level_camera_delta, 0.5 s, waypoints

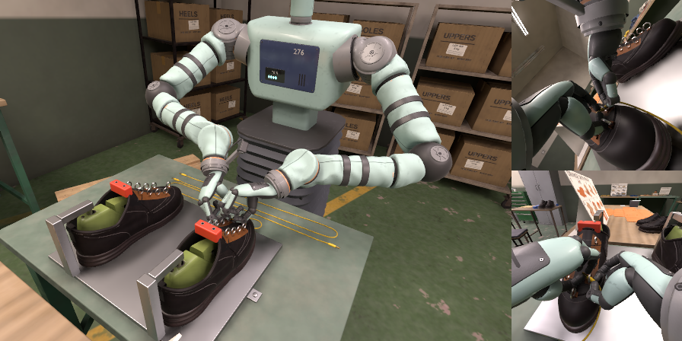R -37 418 490, 56 72 -41, -64 6 -77, 0, tips 15 33 90, 16 44 91, 5 37 53. L -30 406 474, -42 81 -40, 80 54 26, 0, tips 14 -30 90, 15 -47 92, 5 -36 62. Base. Camera 491, 3 50 86, 100 -6 0

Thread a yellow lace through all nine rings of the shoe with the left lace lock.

R500500500t502511494i502490493m500500500 L500500500t501496497i501506497m500500497 B500500500
